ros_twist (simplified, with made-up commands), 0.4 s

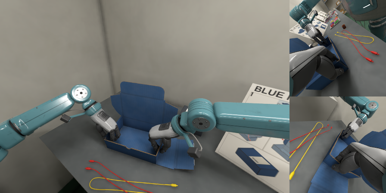R 495 -5 845, 1 -2 -100, 29 96 -2, 2, tips 15 36 125, 21 52 126, 4 54 125. L 519 202 831, -3 -1 -100, 19 98 -1, 3, tips 15 -34 123, 21 -52 124, 4 -52 123. Base. Head 8 31. Camera 218 11 1245, 85 12 -52, 13 -99 0

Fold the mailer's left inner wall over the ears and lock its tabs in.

right_twist: {linear: {x: 0.010, y: 0.011, z: -0.016}, angular: {x: 0.00, y: 0.00, z: 0.00}}
right_gripper: {position: 0.000}
right_thumb: {thumb_x: 0.008, thumb_y: 0.067, thumb_z: -0.035}
right_index: {index_x: -0.004, index_y: -0.052, index_z: -0.025}
right_middle: {middle_x: 0.002, middle_y: -0.018, middle_z: -0.013}
left_twist: {linear: {x: 0.000, y: 0.000, z: 0.000}, angular: {x: 0.00, y: 0.00, z: 0.00}}
left_gripper: {position: 0.000}
left_thumb: {thumb_x: 0.000, thumb_y: 0.000, thumb_z: 0.000}
left_index: {index_x: 0.000, index_y: 0.000, index_z: 0.000}
left_middle: {middle_x: 0.000, middle_y: 0.000, middle_z: 0.000}
cmd_vel: {linear: {x: 0.000, y: 0.000}, angular: {z: 0.000}}
head: {pan: 0.00, tilt: 0.00}
